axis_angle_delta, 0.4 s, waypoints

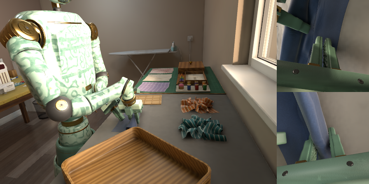R 395 -19 17, 5 26 -97, 100 -1 5, 22. L 317 -2 20, 68 -26 -69, -71 -1 -70, 4. Base. Camera 670 -792 454, -28 90 -33, 96 27 -8

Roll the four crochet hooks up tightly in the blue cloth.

right position: 0.1 0.0 0.1; gripper: 2.4
left position: 0.0 0.0 -0.1; rotation: 0.42 0.91 0.02 0.1; gripper: 0.7
base: 0.0 0.0 0.0
